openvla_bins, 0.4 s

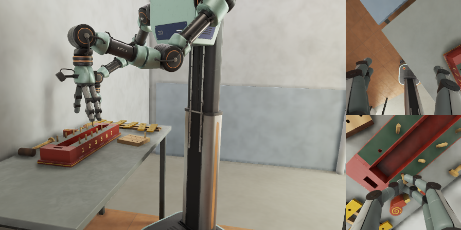R -469 16 1555, -9 99 8, -76 -2 -65, 0, tips 0 -6 144, 12 9 146, -12 1 144. L -280 -8 847, -2 98 20, -64 -17 75, 126, tips 0 75 145, 12 -74 147, -12 -74 147. Base. Camera 1222, 2 -98 -20

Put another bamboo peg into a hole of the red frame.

129 134 129 130 128 127 0 128 128 128 128 128 128 128 128 128 128 128 128 128 128 128 255 128 128 128 128 128 128 128 128 128 128 128 128
